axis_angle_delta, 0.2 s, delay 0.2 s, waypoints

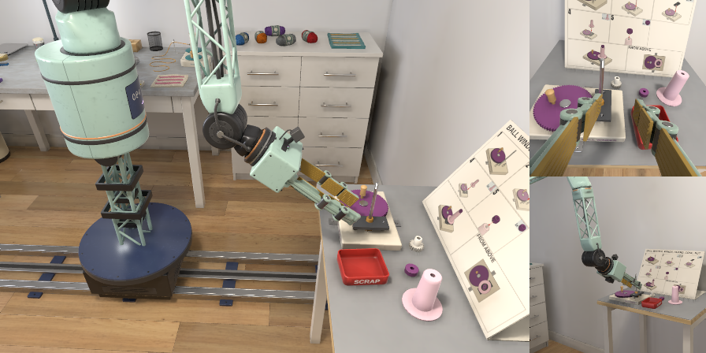R 802 -513 895, 82 -9 -56, -10 -99 2, 57. Camera 646 -1202 1457, -4 82 -58, 100 5 0

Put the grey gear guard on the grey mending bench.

position: 4.7 2.6 -4.3; rotation: 0.36 -0.03 0.93 2.6
